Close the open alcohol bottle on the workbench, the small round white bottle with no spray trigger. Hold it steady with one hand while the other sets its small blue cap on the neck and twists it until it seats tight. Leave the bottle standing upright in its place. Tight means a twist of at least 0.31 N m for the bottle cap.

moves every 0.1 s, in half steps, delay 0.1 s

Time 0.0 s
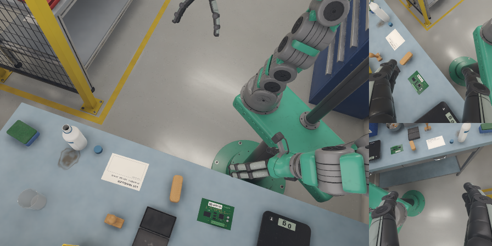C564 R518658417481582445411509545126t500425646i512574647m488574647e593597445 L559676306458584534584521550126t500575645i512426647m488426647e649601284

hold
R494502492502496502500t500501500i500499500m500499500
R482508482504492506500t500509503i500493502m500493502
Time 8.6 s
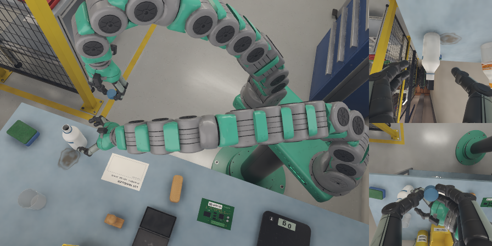C564 R452672357500600500598500479021t500480645i512518647m488518647e512610375 L429706334422557524471500404085t500552646i512449647m488449647e547657322

hold
L500500500500500500500
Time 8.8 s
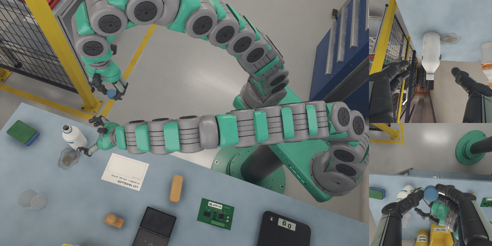C564 R452672357500600500598500479021t500480645i512518647m488518647e512611375 L429706334422558523471499404085t500552646i512449647m488449647e547657322

L494504500t500499500i500501500m500501500
L484512504
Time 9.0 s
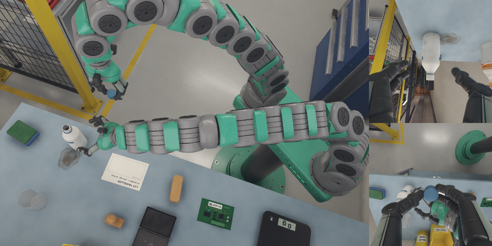C564 R452672357500600500598500479021t500480645i512518647m488518647e512611375 L429706334422558523471500404085t500552646i512449647m488449647e547657322

L472524508i500499500m500499500
L458534510t500495500i500503500m500503500
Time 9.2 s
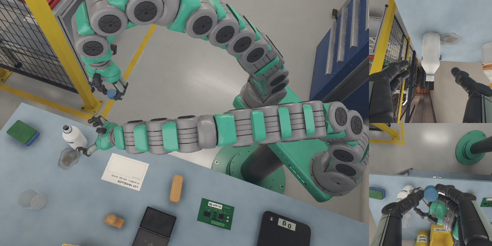C564 R452672357500600500598500479021t500480645i512518647m488518647e512610375 L428707334422558523471500404085t500551646i512449647m488449647e545659323

L450540512t500499500i500501500m500501500
L452540516t500497500i500504500m500504500
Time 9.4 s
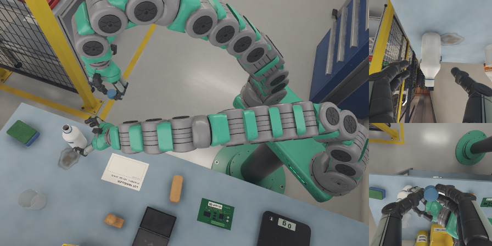C564 R452672357500600500598500479021t500480645i512518647m488518647e512610375 L423711335422558523471500404084t500550646i512449647m488449647e541666326

L456534514t500498500
L468528510t500501500i500501500m500501500
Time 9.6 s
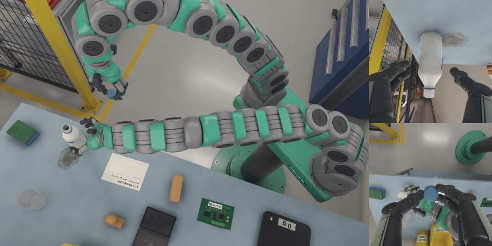C564 R452672357500600500598500479021t500480645i512518647m488518647e512610375 L418715337422558523471500404081t500549646i512451647m488451647e535674328

R500500500 L480516506t500501500i500501500m500501500
L490504502t500493500i500507500m500507500
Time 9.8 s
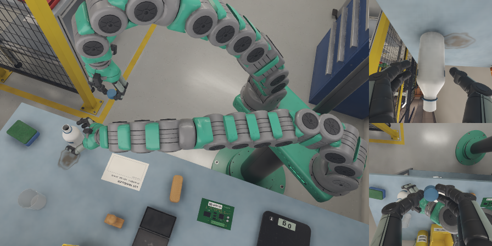C564 R452672357500600500598500479021t500480645i512518647m488518647e512610375 L414719338422559523471500404078t500548646i512453647m488453647e532680328

Lt500498500i500502500m500502500
Lt500494500i500505500m500505500
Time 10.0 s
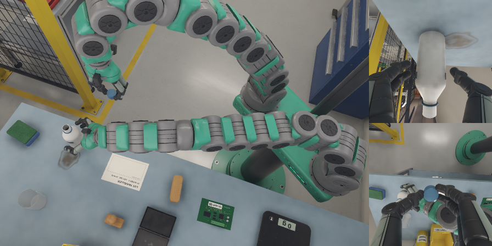C564 R452672357500600500598500479021t500480645i512518647m488518647e512611375 L413719339422558523471500404073t500546646i512455647m488455647e531682328

Lt500502500i500501500m500501500
Lt500498500i500505500m500505500
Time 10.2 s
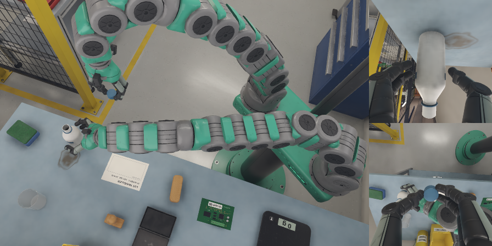C564 R452673357500600500598500479021t500480645i512518647m488518647e512611375 L413719338422558523471500404070t500544646i512457647m488457647e531682328

Lt500496500i500505500m500505500
Lt500496500i500505500m500505500
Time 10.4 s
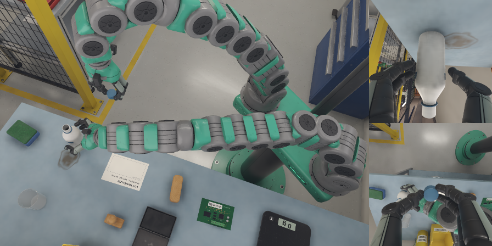C564 R452672357500600500598500479021t500480645i512518647m488518647e512611375 L413719338422558523471500404069t500544646i512459647m488459647e531682328

Lt500496500i500505500m500505500
Lt500495500i500505500m500505500
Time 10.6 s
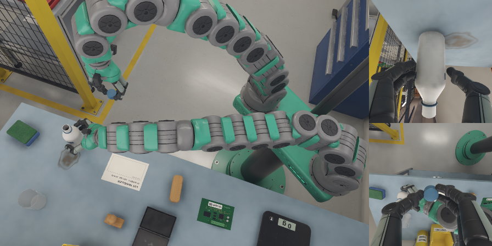C564 R452673357500600500598500479021t500480645i512518647m488518647e512611375 L413719338422558523471500404063t500541646i512462647m488461647e531682328

Li500505500m500505500
Lt500495500i500505500m500505500
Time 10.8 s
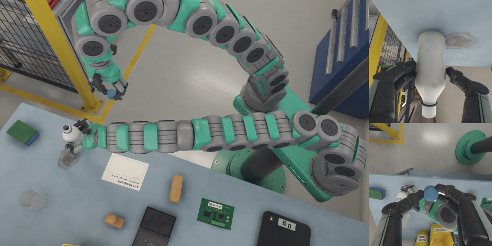C564 R452673357500600500598500479021t500480645i512518647m488518647e512611375 L413719338422558523471500404057t500539646i512464647m488464647e531682328

Lt500495500i500505500m500505500
Lt500497499i500502499m500502499
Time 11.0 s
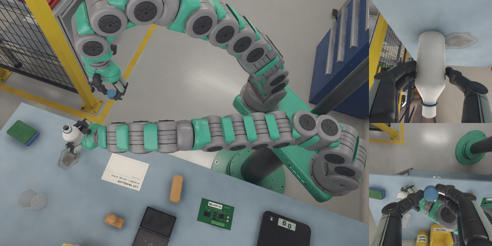C564 R452673357500600500598500479021t500480645i512518647m488518647e512611375 L413719338422558523471500404054t500537646i512466647m488466647e531682328

Lt500491498i500507499m500506499
Lt500484496i500512497m500512497
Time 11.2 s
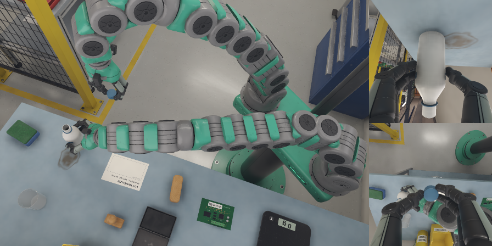C564 R452673357500600500598500479021t500480645i512518647m488518647e512611375 L413719338422558523471500404053t500536646i512466647m488467647e531682328

Lt500481495i500514497m500514497
hold
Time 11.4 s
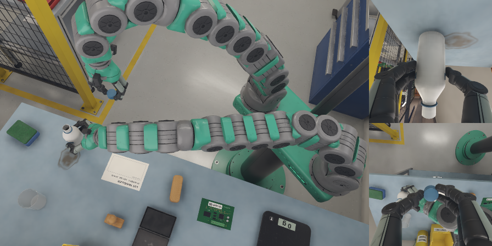C564 R452673357500600500598500479021t500480645i512518647m488518647e512611375 L413719338422558523471500404051t500535645i512467646m488467646e531682328

Lt500481496i500515497m500515497
Lt500482496
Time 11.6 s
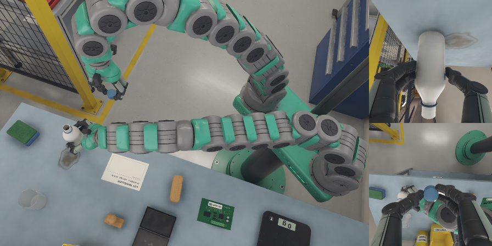C564 R452673357500600500598500479021t500480645i512518647m488518647e512611375 L413719338422558523471500404051t500535645i512467646m488467646e531682328

hold
hold
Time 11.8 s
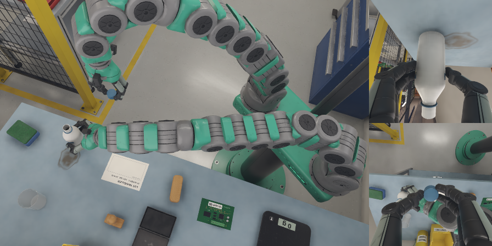C564 R452673357500600500598500479021t500480645i512518647m488518647e512611375 L413719338422558523471500404051t500535645i512467646m488467646e531682328

L500490500
L500478500
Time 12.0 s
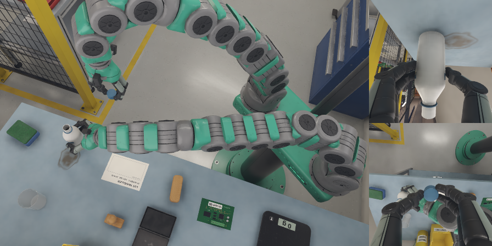C564 R452673357500600500598500479021t500480645i512518647m488518647e512611375 L413718338422558523471500404051t500535645i512467646m488467646e531682328

L502462500
L506450502
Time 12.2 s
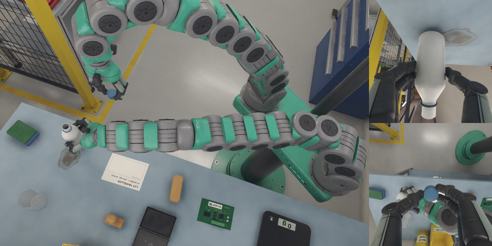C564 R452673357500600500598500479021t500480645i512518647m488518647e512611375 L413714338421557523471500404051t500535645i512467646m488467646e531680328

L524444512500502500500
L542448520500504500500e538440518
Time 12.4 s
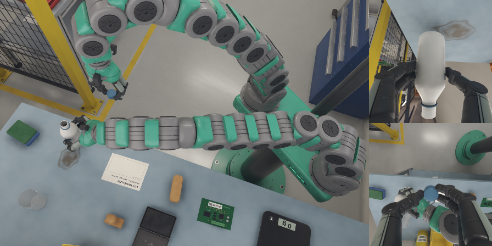C564 R452673357500600500598500479021t500480645i512518647m488518647e512611375 L414710338421557523471499404051t500535645i512467646m488467646e531678328

L554470522500504498500
L558486524500504498500
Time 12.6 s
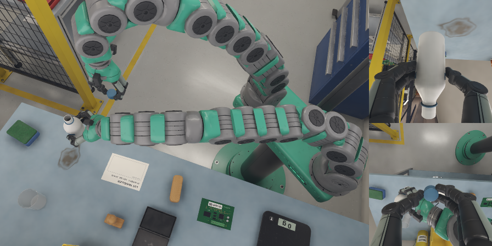C564 R452672357500600500598500479021t500480645i512518647m488518647e511611375 L421704342422557525469500405051t500535645i512467646m488467646e539668331

L558500526500504498500
L560500526500504498500
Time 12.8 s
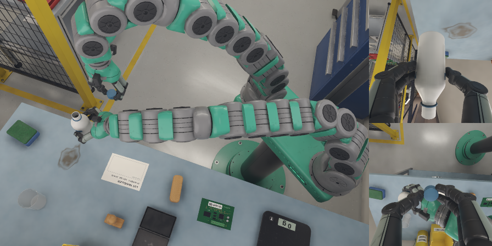C564 R452672357500600500598500479021t500480645i512518647m488518647e511611375 L426704344422557526468500405051t500535645i512467646m488467646e542664331

Rt500509498i500492497m500491497 L560498524500504498500
L560498526498504498500e548460480
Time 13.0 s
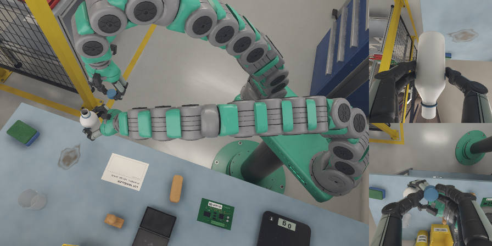C564 R452673357500600500598500479021t500480645i512518647m488518647e511611375 L432704347422557527467500406051t500535645i512467646m488467646e548658330

L562500526498506498500e546466476
L564502526500506496500
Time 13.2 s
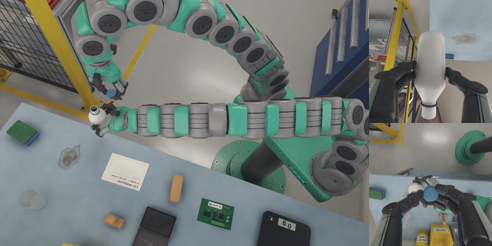C564 R452672357500600500598500479021t500480645i512517646m488518646e511611375 L439705350423557528465499406051t500535645i512467646m488467646e554653327

R500510500 L558500524
R500522502 L550496522500504498500e524460462
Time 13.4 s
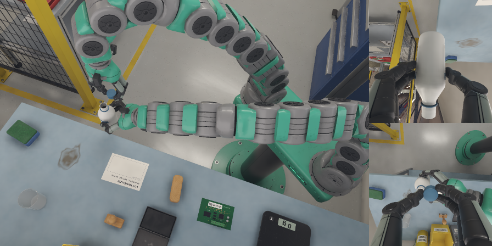C564 R452673357500600500598500479021t500479646i512517646m488518646e511611375 L446704353424557530464500407051t500535645i512467646m488467646e559650323

R498528504 L542498516
R496526502 L530504504500504498500
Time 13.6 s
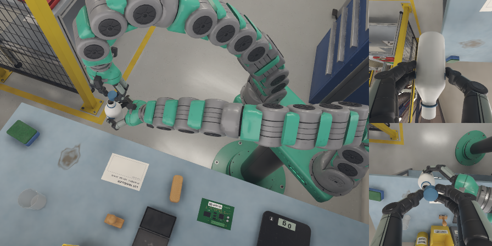C564 R452676357500600500598500479021t500479646i512517646m488518646e512611376 L451704356424557530463500407051t500535645i512467646m488467646e562645320

R500518502 L514502502
hold
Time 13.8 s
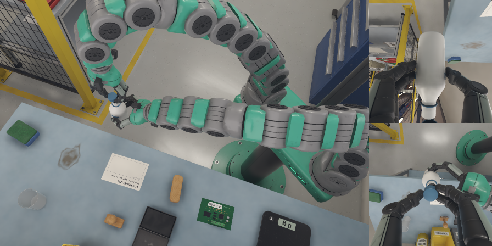C564 R452679357500600500598500479021t500479646i512517646m488518646e512611376 L454704357424558531462500408051t500535645i512467646m488467646e563642318

hold
hold
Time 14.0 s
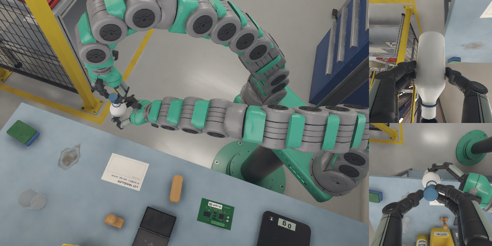C564 R452679357500600500598500479021t500479646i512517646m488518646e512611377 L454704357425558532461500408051t500535645i512467646m488467646e563642317

R502502500498500500500
R506504500
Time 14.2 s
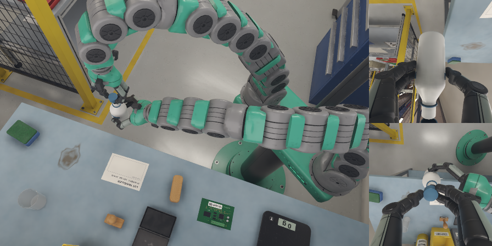C564 R452679357500600500598500479021t500479646i512517646m488518646e512611377 L454704357425558532461500408051t500535645i512467646m488467646e563643317

R506506500
R502508500
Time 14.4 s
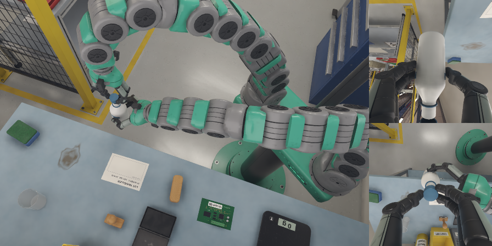C564 R453680357500600499598500479021t500479646i512517646m488518646e513611377 L454704357425558532461500408051t500535645i512467646m488467646e563643317

R500512500
R500514500
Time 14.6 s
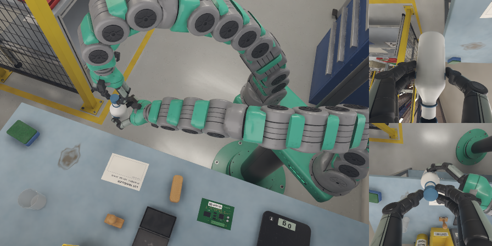C564 R453681357500600499598500479021t500479646i512517646m488518646e513611377 L454704357425558532461500408051t500535645i512467646m488467646e563643317

R500514502
R500514502
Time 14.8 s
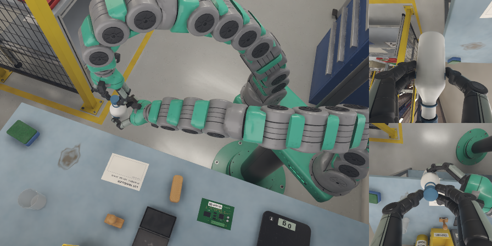C564 R453682357500600499598500479021t500479646i512517646m488518646e513611378 L454704357425558532461500408051t500535645i512467646m488467646e563643317

R500512500
R500508498498504500500
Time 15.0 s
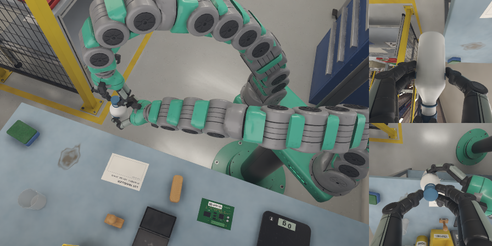C564 R453684358500600499598500479021t500479646i512517646m488518646e513611378 L454704357425558532461500408051t500535645i512467646m488467646e563643317

R500504500498522500500
R500502500500546500500
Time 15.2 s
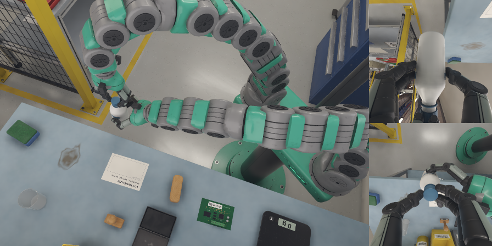C564 R453685358500600498596499472021t500479646i512517646m488518646e513612378 L454704357425558532461500408051t500535645i512467646m488467646e563643317

R500500500500568500500
R500500500498582500500
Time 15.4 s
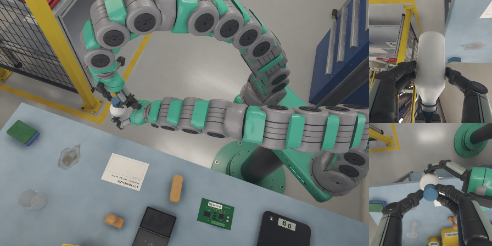C564 R453685357500600499590500456021t500479646i512517646m488518646e513611378 L454704357425558532461500408051t500535645i512467646m488467646e563643317

R502500500498588500500
R502500500498592500500
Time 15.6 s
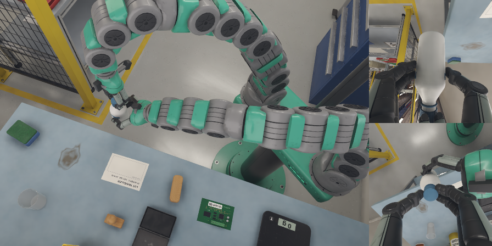C564 R453685358499600498571499429021t500479646i512517646m488518646e513611378 L454704357425558532461500408051t500535645i512467646m488467646e563643317

R502500500498592500500t500510496i500493498m500492497
R502500498498592500500
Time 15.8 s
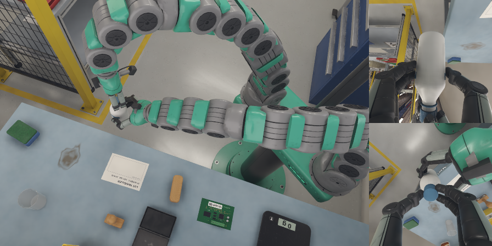C564 R453685357498600498534499406021t500479646i512517646m488518646e515610379 L454704357425558532461500408051t500535645i512467646m488467646e563643317

R502500498498590500500
R500500498498590500500
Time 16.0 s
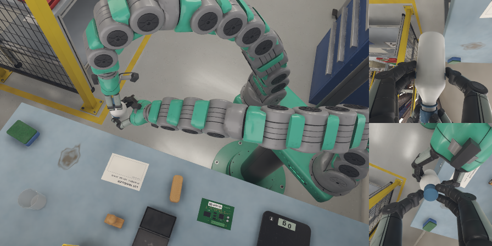C564 R453685357497600498509498400021t500480645i512517646m488518646e515610379 L454704357425558532461500408051t500535645i512467646m488467646e563643317

R500500498498590500500
R500500498498590500500
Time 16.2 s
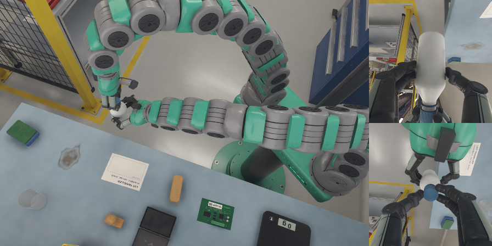C564 R453685357497600499475498403021t500480645i512517646m488518646e515610378 L454704357425558532461500408051t500535645i512467646m488468646e563643317

R500500500500590500500
R500500498500590502500
